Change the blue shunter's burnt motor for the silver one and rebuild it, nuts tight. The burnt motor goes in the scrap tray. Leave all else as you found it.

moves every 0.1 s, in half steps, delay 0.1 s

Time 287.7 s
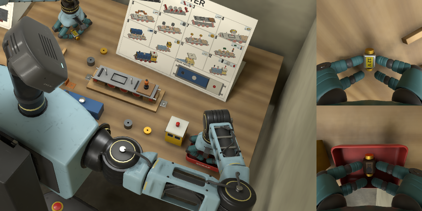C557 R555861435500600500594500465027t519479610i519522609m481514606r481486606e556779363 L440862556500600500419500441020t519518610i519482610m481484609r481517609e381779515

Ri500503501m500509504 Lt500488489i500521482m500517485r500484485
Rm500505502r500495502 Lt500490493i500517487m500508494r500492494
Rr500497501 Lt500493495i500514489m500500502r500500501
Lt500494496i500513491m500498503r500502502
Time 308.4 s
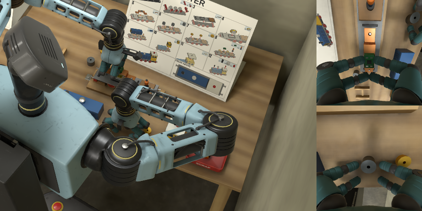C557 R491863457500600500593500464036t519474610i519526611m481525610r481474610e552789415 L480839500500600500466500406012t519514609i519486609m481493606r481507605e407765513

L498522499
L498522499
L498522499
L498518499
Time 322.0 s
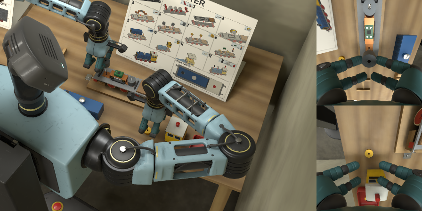C557 R513848455500600500536500593035t519475610i519525610m481525609r481475609e559779395 L469836504500600500464500407020t519518609i519482609m481488606r481511606e395763514

hold
hold
hold
hold
L496498499
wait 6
Rt500508508i500494504m500494504r500506504
hold
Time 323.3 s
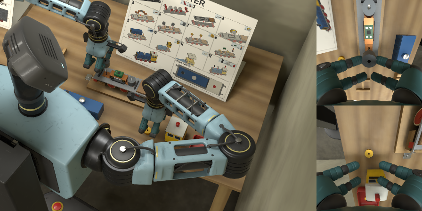C557 R513848455500600500536500593032t519476611i519525611m481524610r481476610e559779395 L469836504500600500464500407020t519518609i519482609m481488606r481511606e395763514

Rt500509508i500494504m500491500r500506504
Rt500508507i500494504m500487493r500506504
Rt500503507i500493503m500487492r500507503
Rt500498508i500493503m500488493r500507503
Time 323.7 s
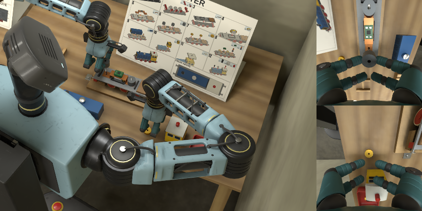C557 R513848455500600500536500593015t519486622i519517616m481511607r481483615e559779395 L469836504500600500464500407020t519518609i519482609m481488606r481511606e395763514

Rt500492508i500493503m500490495r500504504
Rt500491506i500494503m500491495r500501504
Ri500497503m500491495r500498504
Ri500501504m500491495r500496504
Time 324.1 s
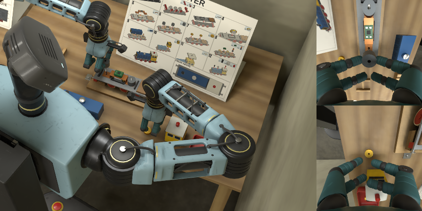C557 R513848455500600500536500593017t519477630i519510619m481500602r481486619e559779395 L469836504500600500464500407020t519518609i519482609m481488606r481511606e395763514

Ri500503504m500492495r500496504
Ri500504505m500492495r500495505
Ri500504504m500492494r500495504
Ri500505504m500492494r500495504
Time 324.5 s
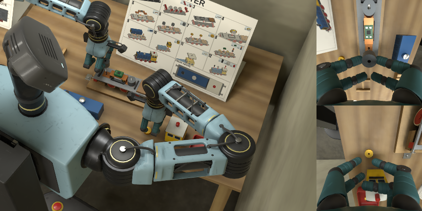C557 R513848455500600500536500593022t519476631i519514624m481491596r481481625e559779395 L469836504500600500464500407020t519518609i519482609m481488606r481511606e395763514

Ri500505504m500493494r500507502
Ri500505504m500493493r500517493
Ri500505504m500493493r500517493
Ri500505504m500494494r500516492
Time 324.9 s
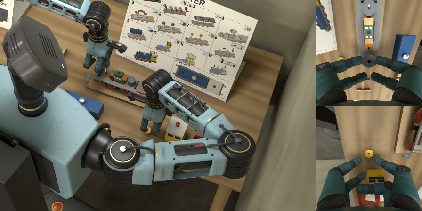C557 R513848455500600500536500593028t519476631i519520629m481482588r481492622e559779395 L469836504500600500464500407020t519518609i519482609m481488606r481511606e395763514

Ri500504502r500515490
Rr500514489
Rr500514489
Rm500500501r500513488
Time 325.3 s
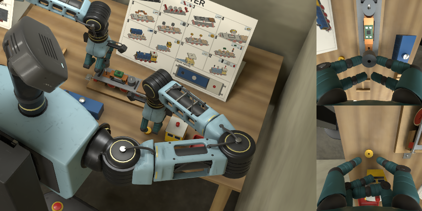C557 R513848455500600500536500593032t519476631i519524631m481479583r481504614e559779395 L469836504500600500464500407020t519518609i519482609m481488606r481511606e395763514

Rr500512487
Rr500511487
Rr500511487
Rr500510486
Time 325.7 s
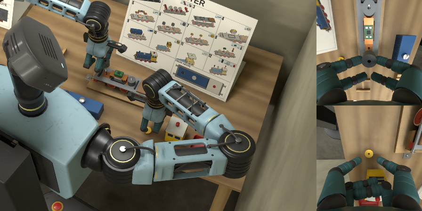C557 R513848455500600500536500593032t519476631i519524631m481481581r481511605e559779395 L469836504500600500464500407020t519518609i519482609m481488606r481511606e395763514

hold
Rr500509486
R498498499 L498500499
R498486499 L500510500
R498478499r500509486 L500522500
R496498499500498500500 L501528498
R496528499 L501528498
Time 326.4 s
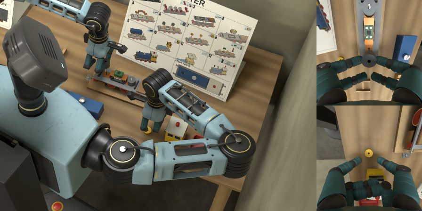C557 R513846455500600500536500593032t519476631i519524631m481481581r481512604e559779395 L469838504500600500464500407020t519518609i519482609m481488606r481511606e396764514

R496552499
R496562499 L498510499
R497556497 L498504499
R499542497 L498504499
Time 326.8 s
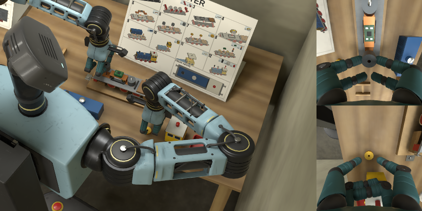C557 R513854455500600500535500594032t519476631i519524631m481481581r481512604e559782397 L469841504500600500464500407020t519518609i519482609m481488606r481511606e396765515

R499526497 L498506499
L498506499
hold
hold
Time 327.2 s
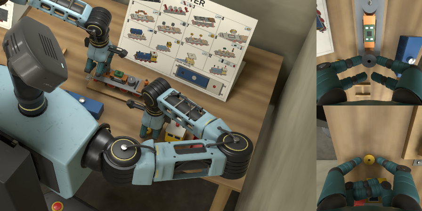C557 R513858455500600500535500594032t519476631i519524631m481481581r481512604e559784397 L469842504500600500464500407020t519518609i519482609m481488606r481511606e396766515

hold
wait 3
L499506497
L499514497
L498520499
